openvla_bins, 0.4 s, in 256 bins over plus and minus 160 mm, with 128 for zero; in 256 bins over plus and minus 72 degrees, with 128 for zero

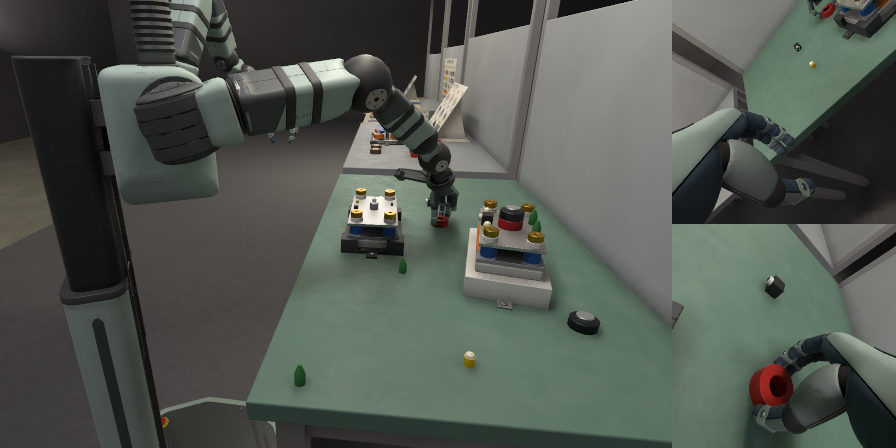R 262 -13 1065, 0 93 37, 59 -30 75, 41, tips 12 12 104, 20 65 105, 5 66 105, -8 34 56. L -165 -257 1278, 0 93 36, -100 1 -2, 37, tips 12 -15 105, 20 -64 105, 5 -64 105, -8 -34 55. Base. Camera 1248, 1 -93 -37

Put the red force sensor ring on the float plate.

129 128 127 128 128 128 71 129 138 126 127 123 128 128 124 126 128 128 126 128 128 128 128 128 128 118 128 128 128 128 128 128 128 128 128 128 128 128 128 128 128
